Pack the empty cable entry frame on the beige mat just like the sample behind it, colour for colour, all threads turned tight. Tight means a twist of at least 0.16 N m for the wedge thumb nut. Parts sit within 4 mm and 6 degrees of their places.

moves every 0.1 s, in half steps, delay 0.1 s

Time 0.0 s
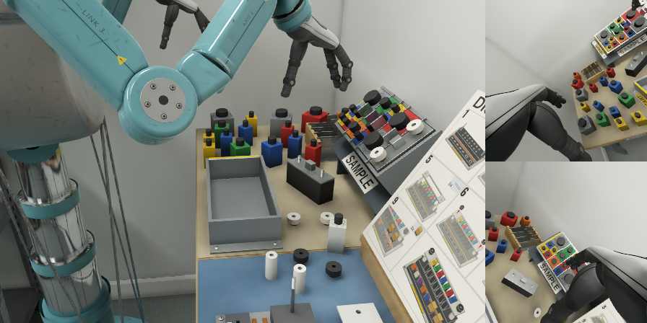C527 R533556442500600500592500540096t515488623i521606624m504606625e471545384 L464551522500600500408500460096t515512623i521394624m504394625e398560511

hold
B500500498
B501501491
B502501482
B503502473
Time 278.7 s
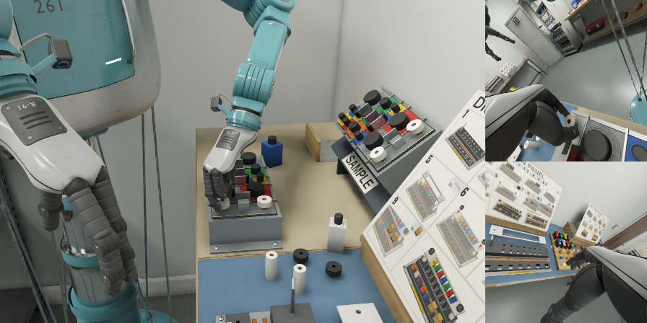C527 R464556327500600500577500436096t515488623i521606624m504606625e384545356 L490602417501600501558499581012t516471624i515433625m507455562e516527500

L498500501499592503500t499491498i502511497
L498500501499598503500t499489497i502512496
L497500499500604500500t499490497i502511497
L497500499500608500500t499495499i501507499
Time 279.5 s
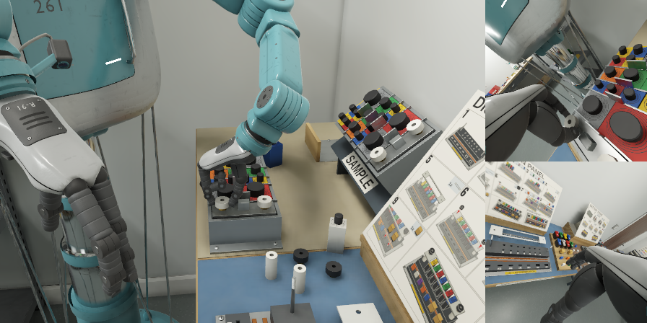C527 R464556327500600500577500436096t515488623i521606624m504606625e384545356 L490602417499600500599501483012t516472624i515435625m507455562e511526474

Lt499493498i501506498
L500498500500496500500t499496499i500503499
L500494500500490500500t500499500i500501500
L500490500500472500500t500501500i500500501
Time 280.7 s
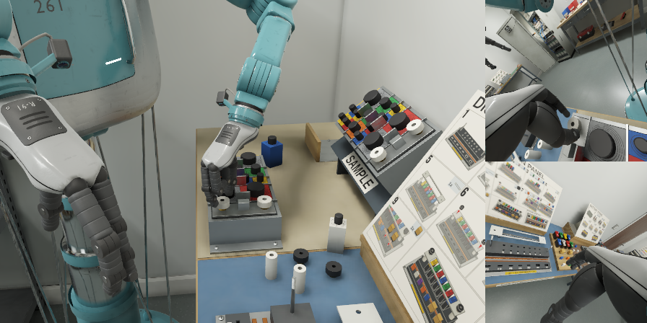C527 R464556327500600500577500436096t515488623i521606624m504606625e384544356 L489600417500600500541500591016t515475624i515431626m507457570e513530505

L503500501500402500500m499500502
L504500499500394500500m499500502
L502502499499388498500
L502500499499386498500m500499502
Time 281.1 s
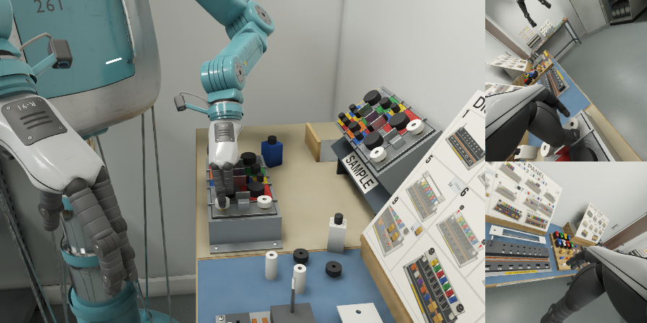C527 R464556327500600500577500436096t515488623i521606624m504606625e384545356 L490600417499600500479499598016t515475624i515431626m506457572e504540511

L502500499499386498500
L501502502502386499500
L499502503502386499500
L498502501504388499500m500500501e408538411
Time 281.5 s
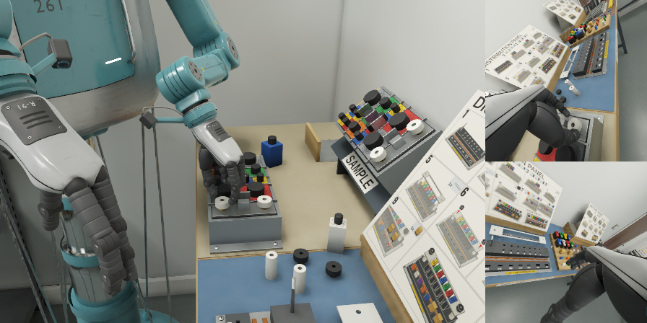C527 R464556327500600500577500436096t515488623i521606624m504606625e384545356 L490599417499600499414500551017t515475624i515431626m506457574e484556505

L496502501504388499500
L496502501502388499500
L496508501503400501500e442498411
L496516500503428501500e468492433
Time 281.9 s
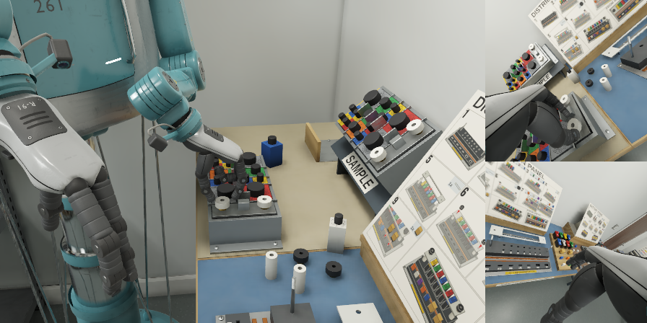C527 R464556327500600500577500436096t515488623i521606624m504606625e384545356 L490600417500600498406500466016t515475624i515431626m506457574e463561482

L497518499503458501500e480492460
L498512501
L498504501502496499500
hold
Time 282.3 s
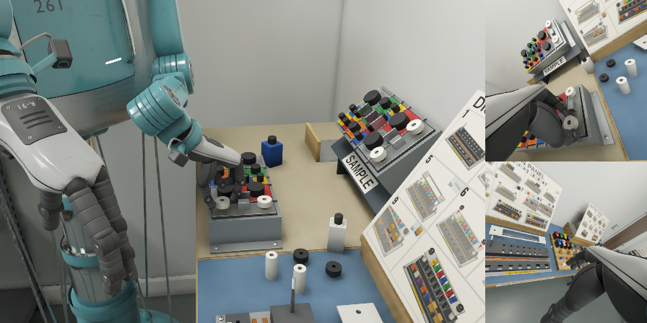C527 R464556327500600500577500436096t515488623i521606624m504606625e384545356 L490602417500600499414500449016t515475624i515431626m506457574e461560477

hold
Lt500495500i500506500
hold
Li500506500
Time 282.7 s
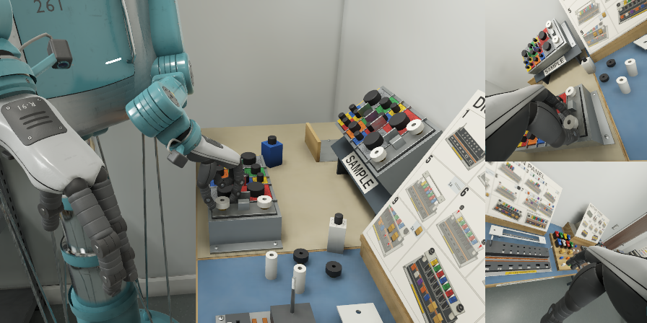C527 R464556327500600500577500436096t515488623i521606624m504606625e384545356 L490602417500600500414500449013t515473624i515433626m506457574e461560477

Lt500500499i500503499
Lt501494499i501508498m500500499
Lt501487497i502514496m500500497
Lt502483495i503518494
Lm500500497
L500500500500520500500t502483495i503518494m500500497e516504520
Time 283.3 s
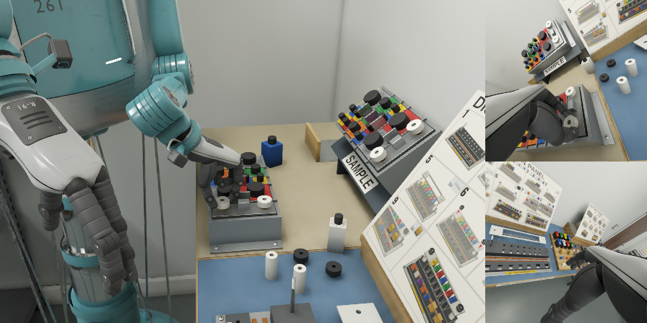C527 R464556327500600500577500436096t515488623i521606624m504606625e384545356 L490602417500600500414500449010t515471624i516435625m506457572e461560477

L500500500500560500500m500500497
L500500500500592500500m500500497e561504581
L500500500500604500500
L500500500501606502500m500500497
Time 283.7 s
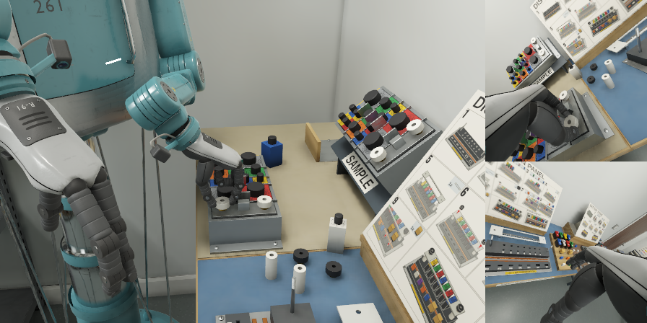C527 R464556327500600500577500436096t515488623i521606624m504606625e384545356 L490602417501600500400501494010t516471624i516436625m506456568e471561491

L500500500501606502500e584472585
L500500500499606503500t500483495m500500497
L500500500499606503500
L500500500499606503500m500499498e590438551
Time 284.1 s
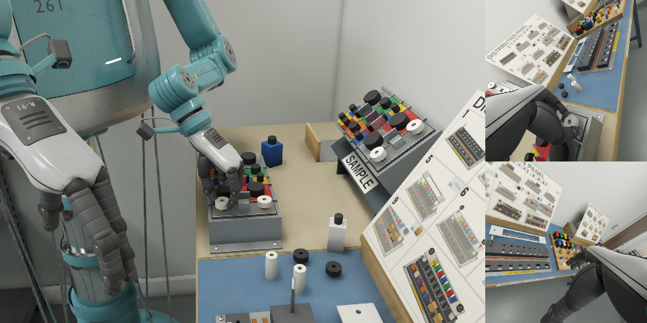C527 R464556327500600500577500436096t515488623i521606624m504606625e384545356 L490603417500600500424500565010t516471624i516436625m506456565e489553507

L500500500499604503500
L498502501501604502500
L498502501501606502500
L500502500499602503500
